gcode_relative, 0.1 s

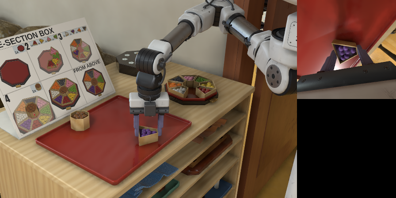R 547 215 34, 1 0 -100, -69 -73 -1, 57. Base. Camera -80 922 630, 59 -66 -46, -74 -67 1

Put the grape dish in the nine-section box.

G91 G1 X0.0 Y0.0 Z11.0 A0.0 B0.0 C0.0 S52.9
